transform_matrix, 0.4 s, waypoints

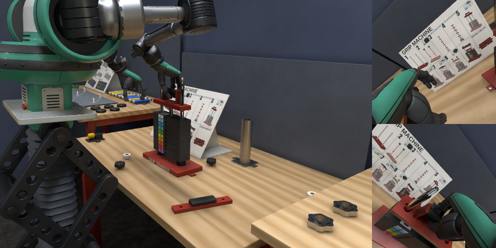R 436 70 280, 4 -11 -99, 100 5 4, 0, tips 15 42 123, 20 53 125, 4 59 122, -12 53 120, -27 62 109. L 421 343 230, 0 0 -100, -100 -1 0, 65, tips 15 -7 124, 24 -86 125, 6 -87 125, -10 -40 66, -21 -39 60. Base. Camera -227 -940 483, 57 78 -25, 81 -59 2
right matrix: -0.047 0.998 0.042 0.436 0.992 0.051 -0.115 0.070 -0.117 0.036 -0.992 0.280; gripper: 0.000; thumb: 0.015 0.042 0.123; index: 0.020 0.053 0.125; middle: 0.004 0.059 0.122; ring: -0.012 0.053 0.120; little: -0.027 0.062 0.109
left matrix: 0.009 -1.000 0.000 0.421 -1.000 -0.009 -0.002 0.343 0.002 0.000 -1.000 0.230; gripper: 0.065; thumb: 0.015 -0.007 0.124; index: 0.024 -0.086 0.125; middle: 0.006 -0.087 0.125; ring: -0.010 -0.040 0.066; little: -0.021 -0.039 0.060
base: 0.000 0.000 0.000

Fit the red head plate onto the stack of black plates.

right matrix: -0.047 0.998 0.044 0.435 0.992 0.052 -0.119 0.070 -0.121 0.039 -0.992 0.273; thumb: 0.015 0.065 0.113; index: 0.020 0.033 0.116; ring: -0.012 0.050 0.119; little: -0.027 0.060 0.108
left matrix: 0.009 -1.000 0.001 0.420 -1.000 -0.009 -0.002 0.343 0.002 -0.001 -1.000 0.231; thumb: 0.015 -0.006 0.124; middle: 0.006 -0.088 0.126; ring: -0.010 -0.041 0.066
